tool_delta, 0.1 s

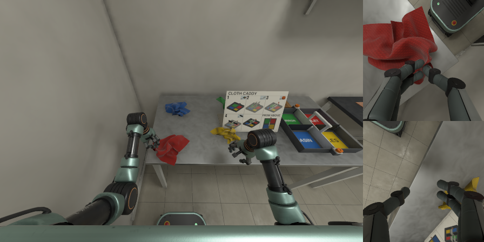R 302 619 295, 0 98 18, -50 -15 85, 50, tips 0 -34 145, 12 33 147, -12 33 147. L -166 661 376, 20 98 -4, -71 11 -70, 0, tips 0 7 146, 12 -7 148, -12 -7 146. Base. Head 0 49. Camera 1550, 0 75 66, 100 0 0

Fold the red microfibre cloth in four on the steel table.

R500500500t500500500i500500500m500500500 L497483501500500500500t500478488i500522489m500516492 B488510500
